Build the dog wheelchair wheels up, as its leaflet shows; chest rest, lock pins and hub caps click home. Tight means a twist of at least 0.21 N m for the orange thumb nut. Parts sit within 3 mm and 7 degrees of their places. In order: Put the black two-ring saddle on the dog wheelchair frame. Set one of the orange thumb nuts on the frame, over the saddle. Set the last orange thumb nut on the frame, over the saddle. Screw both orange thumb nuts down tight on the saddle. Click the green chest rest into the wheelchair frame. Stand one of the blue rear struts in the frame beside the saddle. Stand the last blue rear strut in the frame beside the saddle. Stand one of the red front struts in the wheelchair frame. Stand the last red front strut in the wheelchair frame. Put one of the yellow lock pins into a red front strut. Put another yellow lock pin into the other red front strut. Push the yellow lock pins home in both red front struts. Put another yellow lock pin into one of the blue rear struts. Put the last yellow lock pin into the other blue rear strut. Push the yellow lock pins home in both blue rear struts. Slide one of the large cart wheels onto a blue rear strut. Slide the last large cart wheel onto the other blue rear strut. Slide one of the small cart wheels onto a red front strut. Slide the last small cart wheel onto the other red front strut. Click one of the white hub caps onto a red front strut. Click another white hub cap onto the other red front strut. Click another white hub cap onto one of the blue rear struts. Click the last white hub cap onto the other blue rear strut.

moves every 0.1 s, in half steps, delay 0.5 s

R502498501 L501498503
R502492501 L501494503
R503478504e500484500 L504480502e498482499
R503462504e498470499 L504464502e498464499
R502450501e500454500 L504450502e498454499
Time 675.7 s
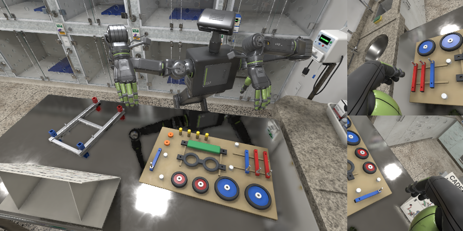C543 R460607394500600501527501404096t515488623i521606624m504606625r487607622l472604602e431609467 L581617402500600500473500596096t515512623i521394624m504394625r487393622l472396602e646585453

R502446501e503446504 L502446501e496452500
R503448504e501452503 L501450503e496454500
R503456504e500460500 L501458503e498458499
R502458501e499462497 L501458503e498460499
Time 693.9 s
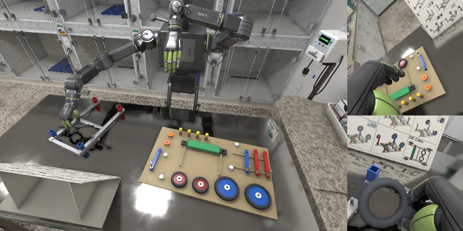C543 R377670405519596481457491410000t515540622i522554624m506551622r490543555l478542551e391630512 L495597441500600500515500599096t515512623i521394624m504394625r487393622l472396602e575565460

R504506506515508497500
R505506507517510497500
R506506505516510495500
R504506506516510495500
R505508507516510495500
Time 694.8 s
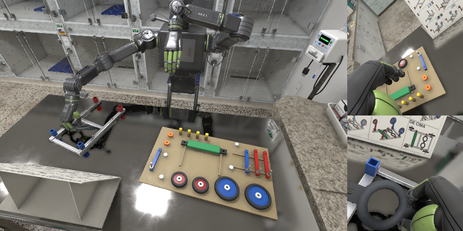C543 R378672407522598497448509415000t514540623i524554625m506551622r490543555l478542551e394628505 L495598441500600500515500599096t515512623i521394624m504394625r487393622l472396602e575565460

R503510504
R503508504
R503508504
R503510504
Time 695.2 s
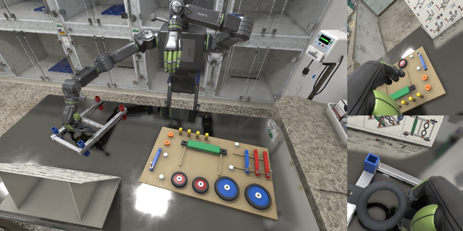C543 R378674408524597505443518420000t514540623i524554625m506551622r490543555l478542551e397627501 L495597441500600500515500599096t515512623i521394624m504394625r487393622l472396602e575565460

R502496501500500500500
R501496503
hold
R503496504
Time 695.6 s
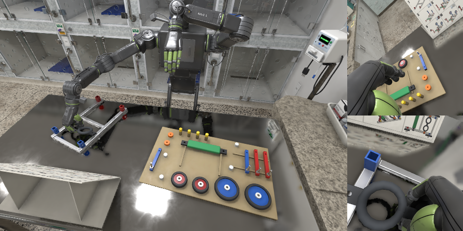C543 R378676408524597506443519420000t515541622i524554625m506551622r490543555l478542551e397628500 L495597441500600500515500599096t515512623i521394624m504394625r487393622l472396602e575565460

hold
hold
R503494504499502497500
R503490504
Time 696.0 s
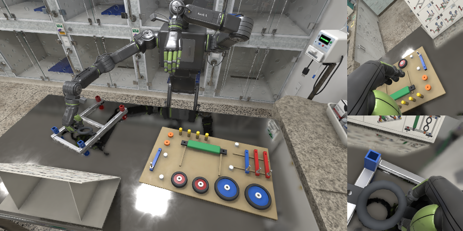C543 R378676408524597506443519420000t515541622i524554625m506551622r490543555l478542551e397628500 L495598441500600500515500599096t515512623i521394624m504394625r487393622l472396602e575565460

R503486504t506512496i497489495
R503484504
R504486502
R504488502
hold
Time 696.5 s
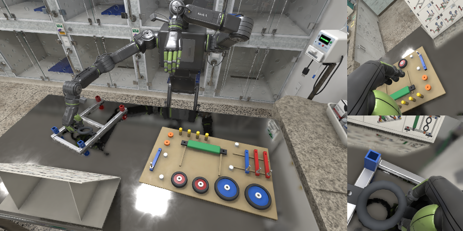C543 R378675409525597506443519420000t515541622i524554625m506551622r490543555l478542551e397628501 L495597441500600500515500599096t515512623i521394624m504394625r487393622l472396602e575565460

R502494501
hold
hold
R504492502
